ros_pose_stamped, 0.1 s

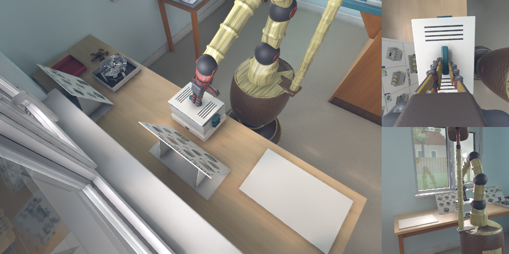R 485 -48 940, 7 -24 -97, -99 -14 -3, 17. Base. Camera 851 485 1780, -25 -45 -86, -76 64 -11
pose: {position: {x: 0.4850, y: -0.0485, z: 0.9404}, orientation: {x: 0.748, y: -0.651, z: 0.106, w: 0.071}}
gripper: {position: 0.0173}
base: {forward: 0.0000, left: 0.0000, turn_left: 0.000}

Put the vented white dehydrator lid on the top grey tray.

pose: {position: {x: 0.4836, y: -0.0469, z: 0.9371}, orientation: {x: 0.749, y: -0.651, z: 0.097, w: 0.076}}
gripper: {position: 0.0002}
